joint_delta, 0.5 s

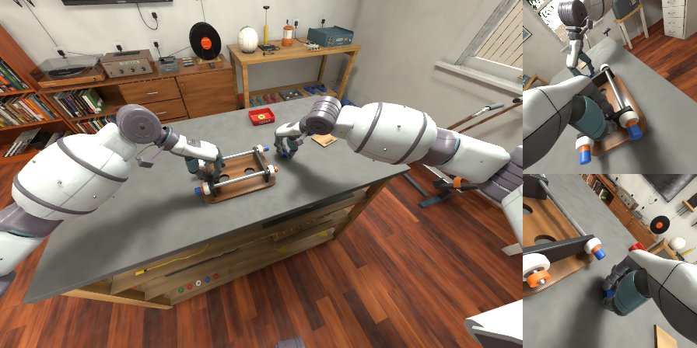R joints 87 59 -67 113 -126 60 -155, 726 -235 22, 4 -9 -99, 88 47 0, 14, tips 21 40 153, 34 74 154, 9 75 154. L joints 78 43 -49 114 82 -77 -25, 628 71 61, 0 0 -100, -14 99 0, 5, tips 22 -44 152, 30 -70 155, 6 -71 154. Torso joints 411. Camera 220 -17 519, 63 -14 -76, -22 -98 0

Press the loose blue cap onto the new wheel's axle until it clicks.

R505503506500520504501486t501509498i500497499m500496499 L501500499500499499501495t507461481i499526487m501512494
